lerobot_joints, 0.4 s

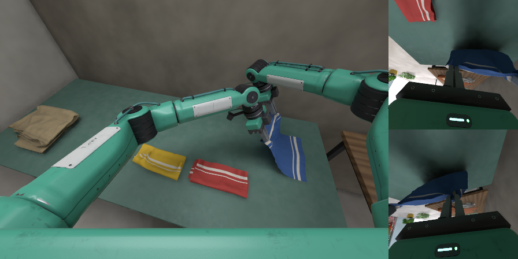R joints 90 32 -108 68 80 -106 -27, 665 -372 1000, -28 -53 -80, 88 -47 0, 9. L joints 71 -9 -80 67 94 -68 130, 510 -291 999, -28 -53 -80, 88 -48 1, 2. Torso joints 717. Base. Head 0 50. Camera 131 -2 1504, 64 0 -77, 0 -100 0
{"right_j1.pos": 90.3, "right_j2.pos": 32.3, "right_j3.pos": -108.3, "right_j4.pos": 68.5, "right_j5.pos": 80.4, "right_j6.pos": -106.2, "right_j7.pos": -26.6, "right_grip.pos": 8, "left_j1.pos": 70.8, "left_j2.pos": -8.8, "left_j3.pos": -80.5, "left_j4.pos": 66.9, "left_j5.pos": 94.3, "left_j6.pos": -67.7, "left_j7.pos": 130.1, "left_grip.pos": 2, "t1.pos": 716.9, "forward.pos": 0.0, "left.pos": 0.0, "turn_left.pos": 0.0, "pan.pos": -0.1, "tilt.pos": 50.0}

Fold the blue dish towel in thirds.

{"right_j1.pos": 98.7, "right_j2.pos": 36.6, "right_j3.pos": -113.2, "right_j4.pos": 74.9, "right_j5.pos": 89.2, "right_j6.pos": -106.1, "right_j7.pos": -20.9, "right_grip.pos": 5, "left_j1.pos": 76.0, "left_j2.pos": -9.6, "left_j3.pos": -79.5, "left_j4.pos": 68.9, "left_j5.pos": 97.4, "left_j6.pos": -73.8, "left_j7.pos": 129.9, "left_grip.pos": 0, "t1.pos": 718.1, "forward.pos": 0.1, "left.pos": -0.1, "turn_left.pos": 0.0, "pan.pos": -0.1, "tilt.pos": 50.1}
